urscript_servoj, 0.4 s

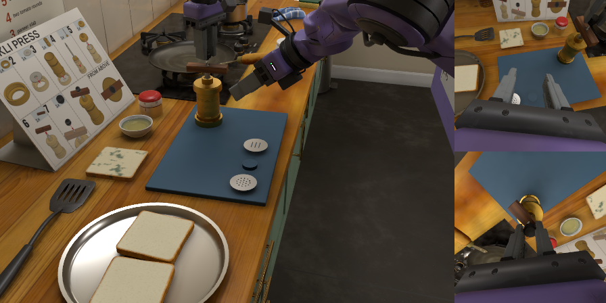R joints 118 18 48 56 101 98 -157, 641 -193 203, 0 0 -100, 47 88 0, 22. L joints 129 22 60 121 43 66 72, 513 0 209, 72 -18 -67, -34 -94 -11, 50. Torso joints 771. Base. Camera 371 846 616, 17 -82 -55, -98 -20 -1
servoj([2.0606, 0.3135, 0.8406, 0.9789, 1.7547, 1.7028, -2.7315]) # right
rq_move(194) # right
servoj([2.2581, 0.3842, 1.0388, 2.1088, 0.7577, 1.1540, 1.2494]) # left
rq_move(119) # left
set_torso([0.771])
set_base([0.000, 0.000, 0.0000])

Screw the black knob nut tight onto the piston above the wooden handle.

servoj([2.0619, 0.3114, 0.8404, 0.9813, 1.7541, 1.7034, -2.7277]) # right
rq_move(255) # right
servoj([1.9442, 0.5123, 1.3061, 2.1146, 0.5350, 1.4319, 0.9946]) # left
set_base([0.000, 0.000, 0.0002])
